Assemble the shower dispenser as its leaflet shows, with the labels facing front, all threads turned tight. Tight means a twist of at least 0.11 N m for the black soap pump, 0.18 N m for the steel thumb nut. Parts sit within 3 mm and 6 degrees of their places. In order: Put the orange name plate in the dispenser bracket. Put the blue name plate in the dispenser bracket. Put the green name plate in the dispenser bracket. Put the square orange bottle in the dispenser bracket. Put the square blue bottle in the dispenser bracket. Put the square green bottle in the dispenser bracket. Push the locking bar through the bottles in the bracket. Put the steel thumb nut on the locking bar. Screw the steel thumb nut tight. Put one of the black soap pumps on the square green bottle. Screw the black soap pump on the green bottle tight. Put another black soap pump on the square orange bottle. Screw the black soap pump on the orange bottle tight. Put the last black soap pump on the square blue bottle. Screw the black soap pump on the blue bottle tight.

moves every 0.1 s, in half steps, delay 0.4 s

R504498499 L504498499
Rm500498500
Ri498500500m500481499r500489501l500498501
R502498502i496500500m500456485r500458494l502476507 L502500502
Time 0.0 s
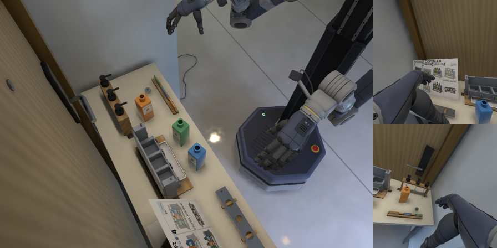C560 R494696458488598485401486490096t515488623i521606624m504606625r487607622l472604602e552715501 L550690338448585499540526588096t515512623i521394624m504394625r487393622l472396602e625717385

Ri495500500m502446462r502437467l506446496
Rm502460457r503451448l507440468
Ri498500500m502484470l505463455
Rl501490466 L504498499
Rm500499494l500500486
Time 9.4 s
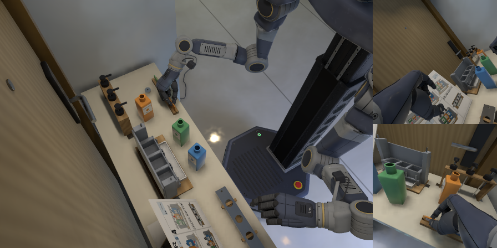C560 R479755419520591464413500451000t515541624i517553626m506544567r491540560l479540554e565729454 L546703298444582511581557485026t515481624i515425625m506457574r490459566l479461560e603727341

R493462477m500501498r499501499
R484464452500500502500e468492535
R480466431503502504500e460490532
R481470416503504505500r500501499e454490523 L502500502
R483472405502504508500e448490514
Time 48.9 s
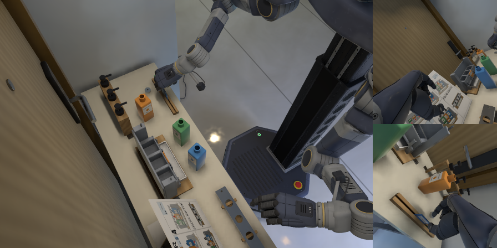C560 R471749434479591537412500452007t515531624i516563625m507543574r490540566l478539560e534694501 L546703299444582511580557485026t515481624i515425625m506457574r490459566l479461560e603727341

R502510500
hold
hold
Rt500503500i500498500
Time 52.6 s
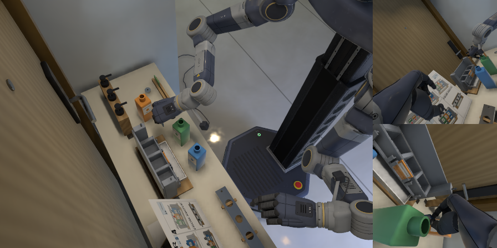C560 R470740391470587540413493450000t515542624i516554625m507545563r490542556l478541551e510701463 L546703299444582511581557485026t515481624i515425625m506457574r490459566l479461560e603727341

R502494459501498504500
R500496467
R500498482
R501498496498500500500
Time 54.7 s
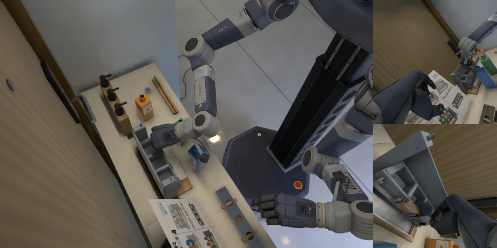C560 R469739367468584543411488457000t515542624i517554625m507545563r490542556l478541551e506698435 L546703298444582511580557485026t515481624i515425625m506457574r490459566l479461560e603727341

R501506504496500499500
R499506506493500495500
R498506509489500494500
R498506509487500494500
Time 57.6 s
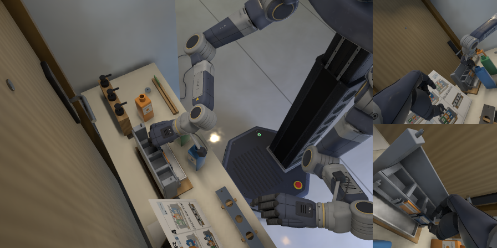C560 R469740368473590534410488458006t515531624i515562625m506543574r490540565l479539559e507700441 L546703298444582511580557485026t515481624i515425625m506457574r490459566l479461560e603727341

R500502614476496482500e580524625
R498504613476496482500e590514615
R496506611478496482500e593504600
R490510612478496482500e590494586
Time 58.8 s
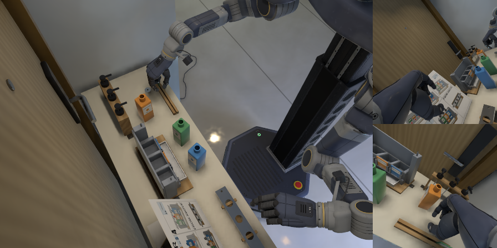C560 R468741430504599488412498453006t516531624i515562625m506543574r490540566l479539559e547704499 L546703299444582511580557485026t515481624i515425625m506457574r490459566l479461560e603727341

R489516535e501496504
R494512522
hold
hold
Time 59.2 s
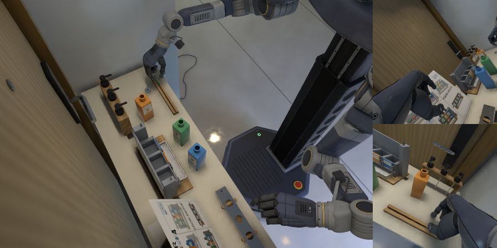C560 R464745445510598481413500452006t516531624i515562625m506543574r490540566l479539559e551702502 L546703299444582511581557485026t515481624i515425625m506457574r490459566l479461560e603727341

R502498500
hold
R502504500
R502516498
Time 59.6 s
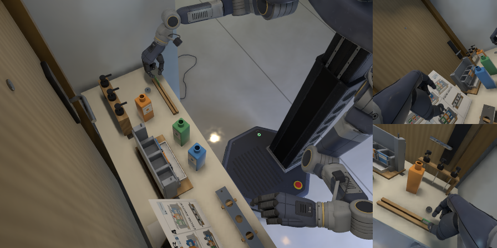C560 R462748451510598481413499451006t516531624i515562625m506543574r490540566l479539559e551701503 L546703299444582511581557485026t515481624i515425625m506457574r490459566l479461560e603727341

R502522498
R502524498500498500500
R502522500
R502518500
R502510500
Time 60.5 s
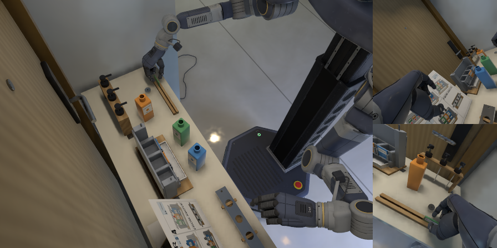C560 R462755450510598481413499451006t516531624i515562625m506543574r490540566l479539559e551704501 L546703299444582511581557485026t515481624i515425625m506457574r490459566l479461560e603727341

hold
Rt500503500i500496500
Rt500503500i500496500
Ri500496500
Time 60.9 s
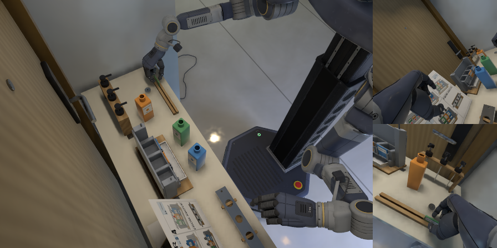C560 R462755450510598481413499451005t515532624i515561625m506543574r490540566l479539559e551704500 L546703299444582511581557485026t515481624i515425625m506457574r490459566l479461560e603727341

Rt500503500i500495500
Rt500503501i500495500
Rt500503501
Rt501503499i501495498
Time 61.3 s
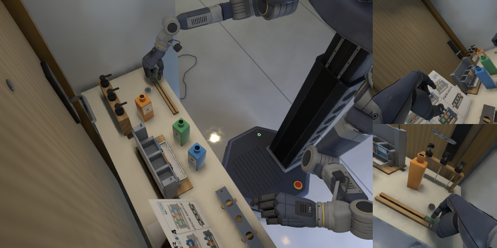C560 R462755450510598481413499451000t515536624i516556625m506543574r490540566l479539559e551704500 L546703299444582511581557485026t515481624i515425625m506457574r490459566l479461560e603727341

Rt501511495i502488495m500500497r500500498l500500498
Rt502519491i503481491r500500497
Rt502521491i504481491m500500497r500500497l501500497
Ri503480491m500500497r500500497
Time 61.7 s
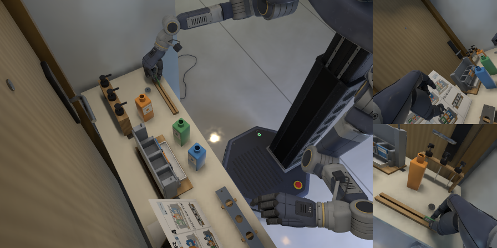C560 R462755450510598481413499451000t515537625i516553626m506543574r490540566l479539559e551704500 L546703299444582511581557485026t515481624i515425625m506457574r490459566l479461560e603727341

Rm500500497r500500497l501501497
Rm500500497r500500497
Rm500500497r500500497l500500498
R502496502m500500497r500501497l500500498
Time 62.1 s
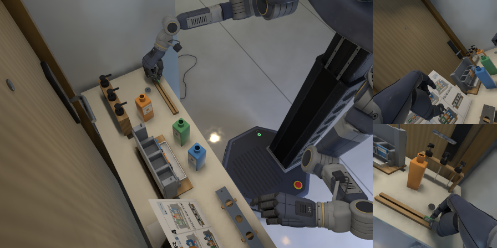C560 R462755450510598482413499451000t516539624i518551625m506543571r490540563l479539557e551704500 L546703299444582511581557485026t515481624i515425625m506457574r490459566l479461560e603727341

R502482502
R504466497t503520492m500500497r500501498l500501498
R507460474e488484511
R510462449
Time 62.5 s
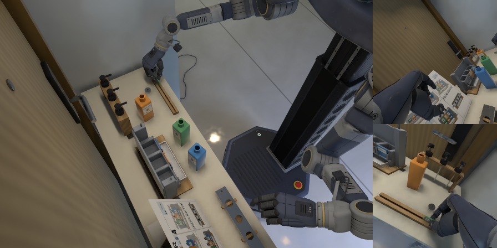C560 R462755450510598481413499451000t515538624i517551625m506543567r490540560l479540554e551704500 L546703299444582511581557485026t515481624i515425625m506457574r490459566l479461560e603727341

R514462426m500501499r499501499l500501499
R517462413
R520464404500502502500
R521468402503502505500m500501500r500502499
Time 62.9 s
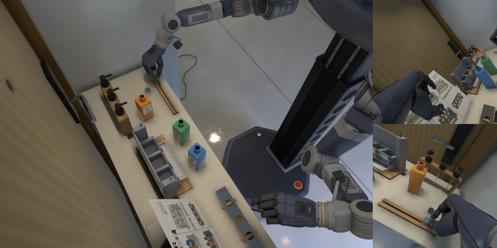C560 R462749447510598482413499451000t515539624i517551625m506543564r490541557l479541552e551702502 L546703299444582511580557485026t515481624i515425625m506457574r490459566l479461560e603727341

R521470402503502505500e456508472
R523472400501502506500e450508465
R523474398501502506500e448510455
R523478398501502506500e446512445
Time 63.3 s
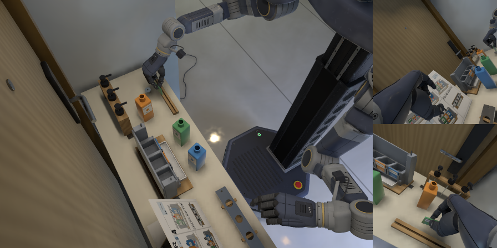C560 R466741428509598482413499452000t515539624i517551625m506544563r490542556l478542551e545702500 L546703299444582511581557485026t515481624i515425625m506457574r490459566l479461560e603727341

R524480397501502506500e443510440
R525482399502504508500e442506434
R525484399502504508500e442502426
R526488397501502506500e445498419
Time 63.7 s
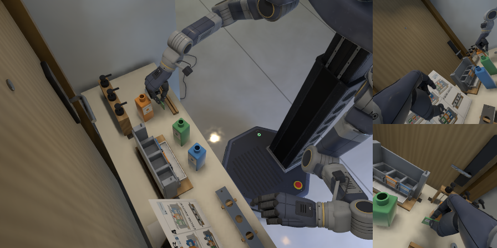C560 R470735405504599484412496453000t515539624i517551625m506545563r490543556l478542551e534704492 L546703299444582511581557485026t515481624i515425625m506457574r490459566l479461560e603727341

R526492397501502506500e448496414
R527494399501502506500e453492409
R526496403501502506500e462488410
R525500409501502506500e470486412
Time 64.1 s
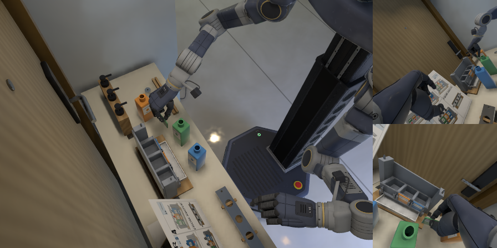C560 R474732383499599485411493455000t515539624i517551625m506545563r490543556l478542551e522706478 L546703299444582511581557485026t515481624i515425625m506457574r490459566l479461560e603727341

R524504418
R520504427
R519508439
R517508450t505520492i504481491
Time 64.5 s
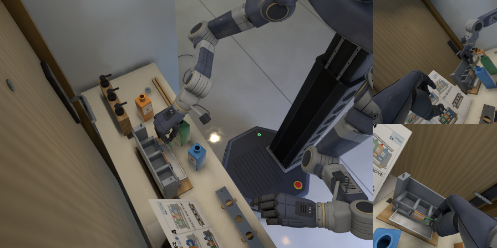C560 R479731361495599487411490456000t515539624i517551625m506545563r490543556l478542551e511704459 L546703298444582511581557485026t515481624i515425625m506457574r490459566l479461560e603727341

R513510461
R509510472
R505506485
Re495492495
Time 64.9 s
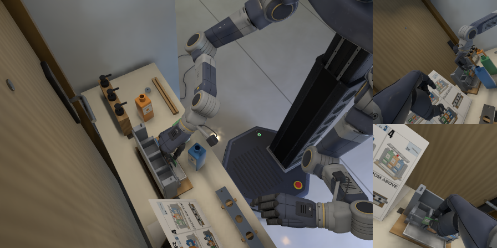C560 R483733346494599487411489456000t515539624i517551625m506545563r490543556l478542551e508702443 L546703298444582511581557485026t515481624i515425625m506457574r490459566l479461560e603727341

hold
R501500504
hold
R500504502500502498500
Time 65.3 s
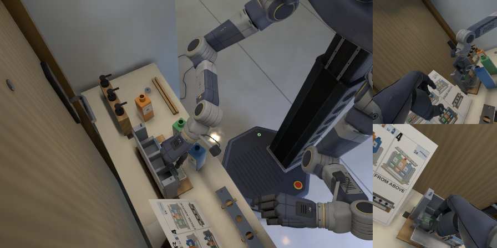C560 R484735340494599487411489456000t515539624i517551625m506545563r490543556l478542551e508702437 L546703298444582511580557485026t515481624i515425625m506457574r490459566l479461560e603727341

R498508502501506494500
R496510503500508492500
R496508503
R498510502
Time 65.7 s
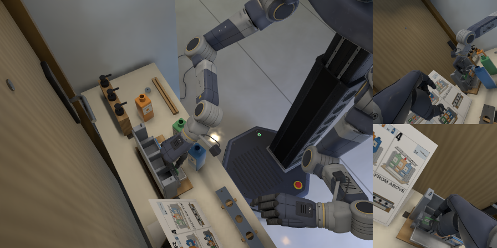C560 R484735340494599487411489456000t515539624i517551625m506545563r490543556l478542551e508701437 L546703298444582511580557485026t515481624i515425625m506457574r490459566l479461560e603727341

R500510500
R500508500
R502506500
R504504499
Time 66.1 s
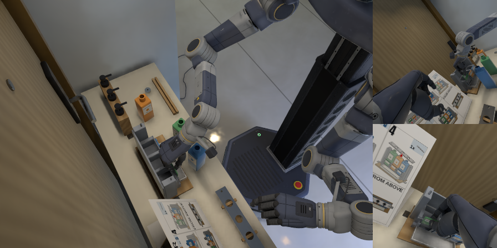C560 R483737340498599487409493460000t515539624i517551625m506545563r490543556l478542551e508701436 L546703298444582511580557485026t515481624i515425625m506457574r490459566l479461560e603727341

R504502499
R502502500
R502504502498500500500
R501506504496500499500
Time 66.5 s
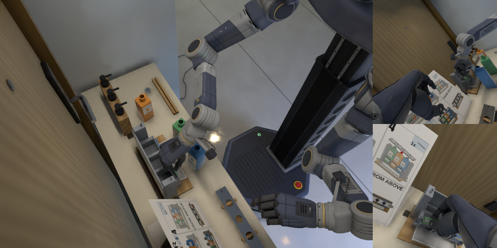C560 R483739340498599487409493460000t515539624i517551625m506545563r490543556l478542551e509702436 L546703298444582511580557485026t515481624i515425625m506457574r490459566l479461560e603727341

R499508506493500495500
R498508509489500494500
R498508511486500493500
R498506509489500494500
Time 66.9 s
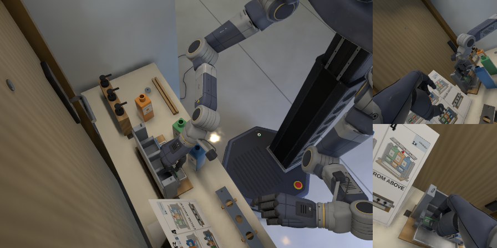C560 R484740340498599486409493460000t515539624i517551625m506545563r490543556l478542551e509702436 L546703298444582511580557485026t515481624i515425625m506457574r490459566l479461560e603727341

R499504506493500495500
hold
hold
hold
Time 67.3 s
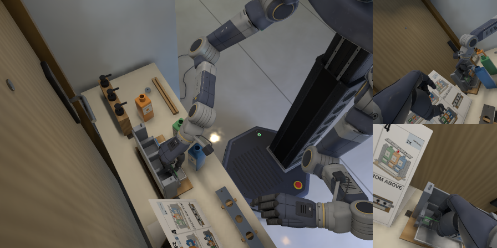C560 R483742341503598478408494460000t515539624i517551625m506545563r490543556l478542551e511705440 L546703298444582511580557485026t515481624i515425625m506457574r490459566l479461560e603727341

Rt503511496i502491496
Rt501500500i500499500
Rt500498500i500501500
Rt500497500i500502500
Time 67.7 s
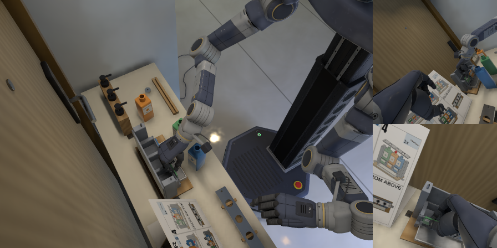C560 R483742341504597476408494461000t515539624i517551625m506545563r490543556l478542551e512706442 L546703298444582511580557485026t515481624i515425625m506457574r490459566l479461560e603727341

Rt500497500i499503500
Rt500494500i498509499m500500502r500499502l500499501
Rm500498506r500496504l501497503
Rt500498500i499506500m500499504r500499505l501498505
Rm500498505r500499503
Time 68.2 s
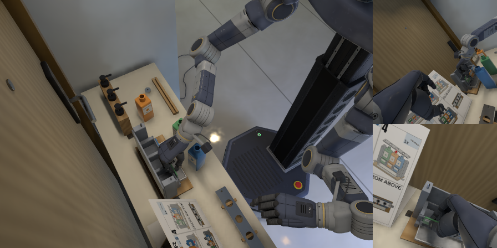C560 R483743341504597476408494460000t515536624i517553626m506545563r490543556l478542551e512706442 L546703298444582511580557485026t515481624i515425625m506457574r490459566l479461560e603727341

Rm500498504r500501504l500500502
Rm500499504r500500503l500500502
Rr500501503
Rm500501502r500500502l500500502
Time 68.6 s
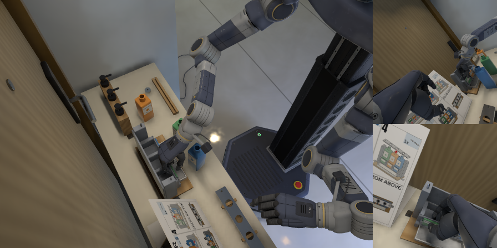C560 R483743341504597476408494460007t515531624i515561625m506544568r490541559l479539554e512706442 L546703298444582511580557485026t515481624i515425625m506457574r490459566l479461560e603727341

hold
Rm500501502r500499501l501500502
R502488502r500499501
R502468502
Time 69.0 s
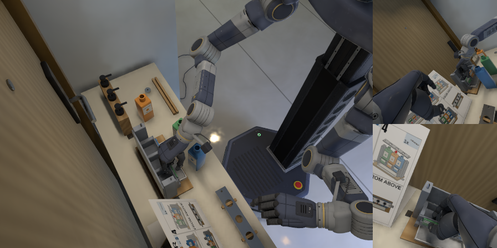C560 R483743341504597476408494460006t515531624i515562625m506542572r490542564l478539557e512706442 L546703298444582511580557485026t515481624i515425625m506457574r490459566l479461560e603727341

R499458516505500503500r500500501e482482504
R492464544513498506500r500500501e481480518
R487474568522498508500t500491501i500509500e483482528
R482478583529498511500t500488501i500512500e484482532
R479480588531498512500e482478534
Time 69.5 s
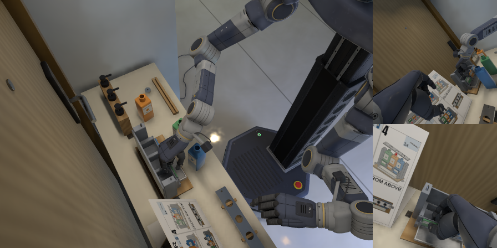C560 R483740341504597476408494461006t515531624i515562625m506543574r490540565l479539559e512706442 L546703298444582511580557485026t515481624i515425625m506457574r490459566l479461560e603727341

R475480589533496514500t500495500
R473482589535496513500
R468482588533498514500
R464482585533498514500e485468536
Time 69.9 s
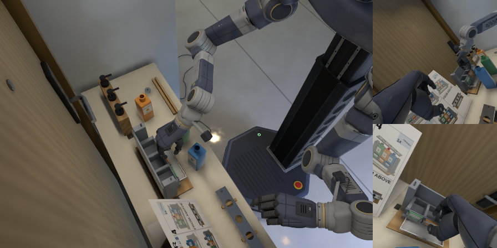C560 R480733354498600491409495459017t515525625i515569626m506544574r490540566l479539559e508702447 L546703298444582511580557485026t515481624i515425625m506457574r490459566l479461560e603727341

R461482583533498514500e483464536
R461482581533496514500e487468535
R462484577531496512500e491470535
R462486567527498513500
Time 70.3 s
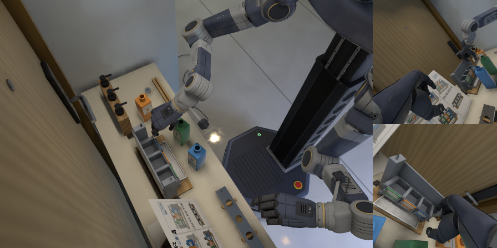C560 R474730374488598515410496456024t515520625i515574625m506544574r490540566l479539559e505697456 L546703298444582511580557485026t515481624i515425625m506457574r490459566l479461560e603727341

R463486558525498511500
R465488552522498510500
R470492543518500509500
R474496534514500507500
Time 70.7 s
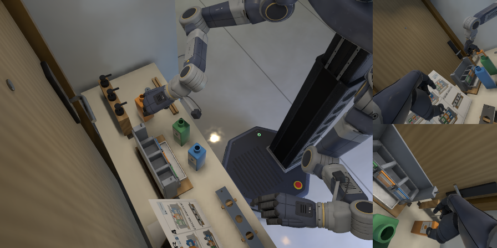C560 R465726393478590538412498453024t515520625i515574625m506544574r490540566l479539559e503690464 L546703299444582511580557485026t515481624i515425625m506457574r490459566l479461560e603727341

R479498527511500506500e496486511
R485500517507498505500
hold
hold
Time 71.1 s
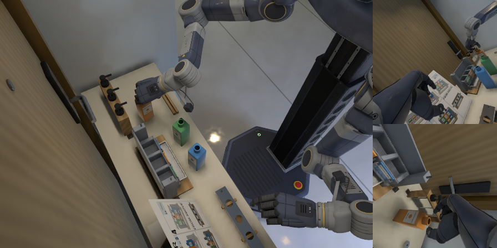C560 R457723405471581552413499452024t515520625i515574625m506544574r490540566l479539559e502686469 L546703299444582511580557485026t515481624i515425625m506457574r490459566l479461560e603727341

R502498502
hold
R502506502
R504520499500502500500
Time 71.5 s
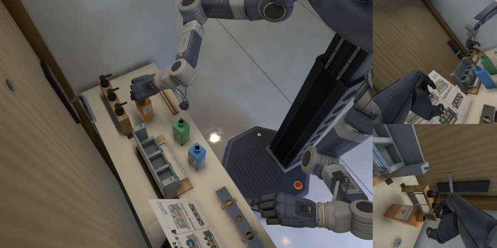C560 R453723409468577556413499451024t515520625i515574625m506544574r490540566l479539559e502684471 L546703299444582511581557485026t515481624i515425625m506457574r490459566l479461560e603727341

R504528499
R502530500
R502528500
R502522502
R502514502
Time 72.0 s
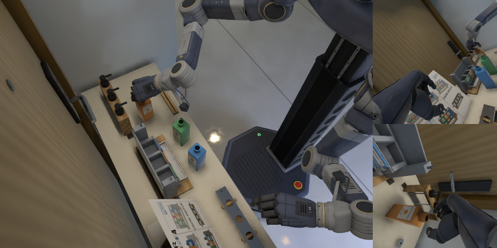C560 R453726409469577556412500452024t515520625i515574625m506544574r490540566l479539559e502685471 L546703299444582511580557485026t515481624i515425625m506457574r490459566l479461560e603727341

hold
hold
Rt500507500i499496500
Rt500514500i500488500
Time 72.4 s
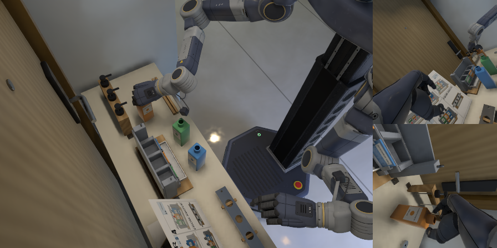C560 R453732409469577556412500452024t515520625i515574625m506544574r490540566l479539559e504688471 L546703299444582511581557485026t515481624i515425625m506457574r490459566l479461560e603727341

Rt500514500i500488500
Rt500508500i501487500
Rt501504498i501495498m500500499r500500499
Rt502512495i502489495m500500497r500500497l500500498
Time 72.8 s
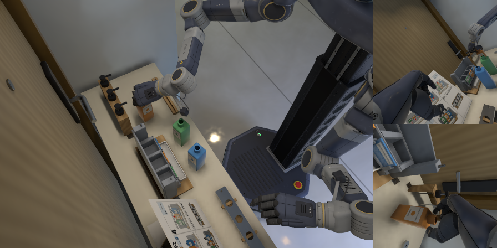C560 R453732409469577556412499452022t515521625i515573626m506544574r490540566l479539559e504689471 L546703299444582511581557485026t515481624i515425625m506457574r490459566l479461560e603727341

Rt502520492i503484493
Rm500500497r500500497l501500497
Rt501518494m500500497r500500497
Ri502483495m500500497r500500497l501501497
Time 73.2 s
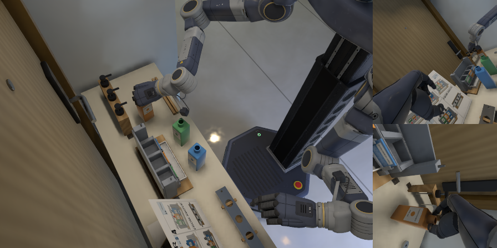C560 R453732409469577556412499452009t515529625i515564626m506544574r490540566l479539559e504689471 L546703299444582511580557485026t515481624i515425625m506457574r490459566l479461560e603727341

Rt502517495m500500497r500500497
hold
Rm500500497r500501497l500500498
R502496500
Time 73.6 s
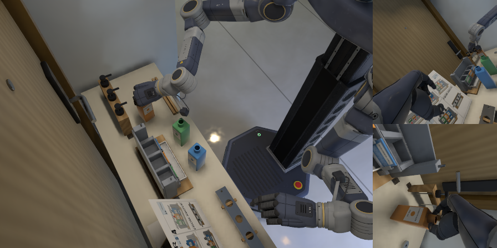C560 R453732409469577556412499452007t515532624i516564625m507544570r490540562l479539556e504689471 L546703299444582511581557485026t515481624i515425625m506457574r490459566l479461560e603727341

R506482499500498500500i503483494m500500497l500500498
R509466496500492500500m500500497r499501498l500501499e493480505
R522458489500482502500e494476513
R535456479501470504500m500501499l500501499e498478519
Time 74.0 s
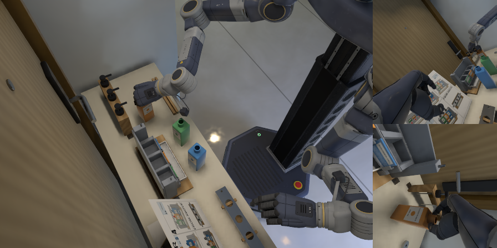C560 R453732409469577556412499452007t515531624i515564625m507544566r490541559l479540553e504689471 L546703299444582511581557485026t515481624i515425625m506457574r490459566l479461560e603727341

R545454469501460504500e500480522
R549452462499454504500t502518494r500501499l500501499e500476522
R550454453499452504500e498474521
R546456446497450505500e497474515
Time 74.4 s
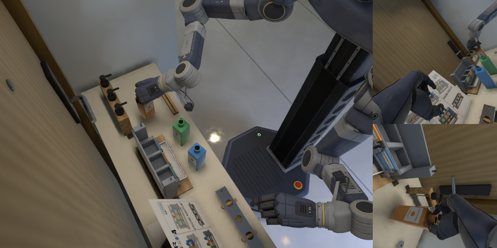C560 R456725406462576553418499443008t515531624i515564625m507544563r490542557l479541552e503685472 L546703299444582511580557485026t515481624i515425625m506457574r490459566l479461560e603727341

R541460441497450505500e494474511
R538464435497448505500e493474505
R533470430497448505500e492476502
R524476428495450505500e491476498
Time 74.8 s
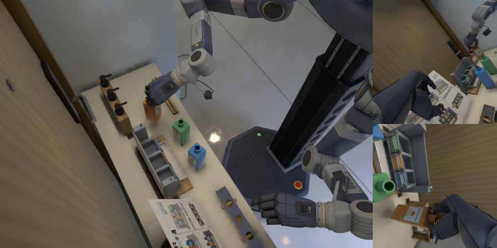C560 R465715396444575536442496418008t515531624i515564625m507545563r490543556l478542551e503680477 L546703299444582511580557485026t515481624i515425625m506457574r490459566l479461560e603727341

R516484427495450503500e491476496
R510490429495452503500e488472492
R503496434494456501500
R497502442494462501500
